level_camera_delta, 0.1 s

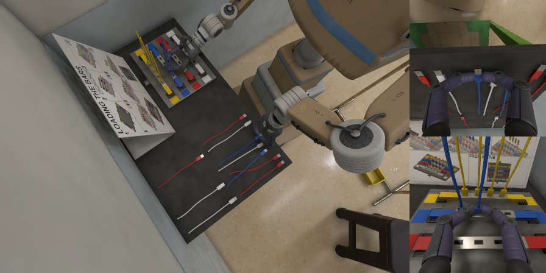R -145 815 506, -76 41 -50, -56 -2 83, 7, tips 0 -11 145, 0 13 146. L 220 861 219, -18 97 -13, 59 0 -81, 8, tips 0 13 129, 0 -11 130. Base. Camera 860, 0 97 25, 100 0 0

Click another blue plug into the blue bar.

R501504500501500499493t500518491i500470484 L500500500500500500492t500489494i500516490 B500500500
